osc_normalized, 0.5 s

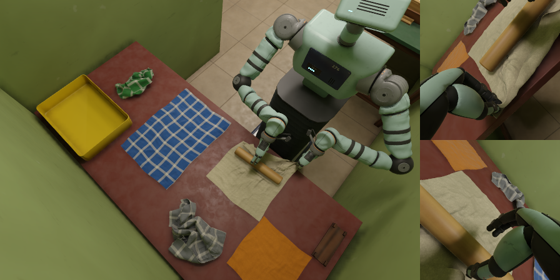R 471 18 79, 5 1 -100, 99 10 5, 61, tips 12 2 104, 18 76 106, 3 76 105. L 351 181 44, 0 0 -100, -100 0 0, 0, tips 12 -37 104, 18 -40 105, 3 -36 105. Base. Camera 927 111 1178, -30 -27 -91, -68 73 1

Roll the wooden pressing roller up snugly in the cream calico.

[-0.080, -0.101, -0.004, 0.003, -0.101, 0.038, 0.10, -0.001, 0.093, 0.001, 0.000, -0.064, 0.000, 0.000, -0.080, 0.000, 0.001, 0.002, -0.001, 0.000, 0.000, 0.000, 1.00, 0.000, 0.000, 0.000, 0.000, 0.000, 0.000, 0.000, 0.000, 0.000, 0.000, 0.000, 0.000]
